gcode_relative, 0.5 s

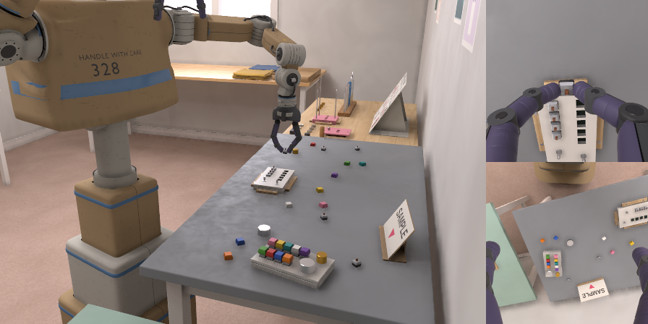R 283 28 1356, 0 0 -100, 0 100 0, 126, tips 0 -74 146, 0 74 147. L 320 452 920, -1 1 -100, 96 26 0, 10, tips 0 13 146, 0 -13 147. Base. Camera 1039 -750 1378, -56 75 -34, 80 60 -1

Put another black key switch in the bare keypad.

T2 G91 G1 X28.0 Y-42.1 Z-6.2 A-0.3 B-0.1 C0.8 S0.0
